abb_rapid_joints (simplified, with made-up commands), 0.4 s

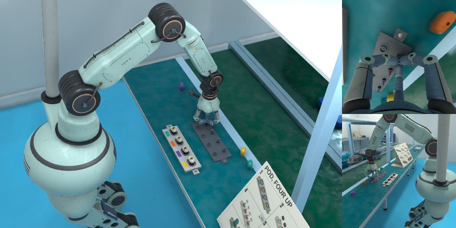R joints -2 45 99 0 28 5, 489 21 25, 0 0 -100, 100 -3 0, 3, tips 0 -10 132, 9 5 132, -8 4 132. Torso joints 274. Base. Camera -189 -1161 1348, 29 67 -69, 92 -39 1
MoveAbsJ [-2.2,45.0,99.4,-0.4,27.6,4.5], v10, fine, tool0;
g_MoveTo 3.1;
Set_thumb [0.0,-10.0,132.0];
Set_index [8.7,4.9,132.2];
Set_middle [-7.5,4.2,132.1];
Set_torso [274.4];
Set_base [0.0,0.0,0.0];

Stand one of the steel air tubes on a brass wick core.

MoveAbsJ [-2.7,37.5,107.6,-0.5,26.9,5.1], v150, fine, tool0;
g_MoveTo 0.0;
Set_thumb [0.0,-8.4,131.0];
Set_index [6.6,4.0,130.4];
Set_middle [-5.6,3.3,130.4];
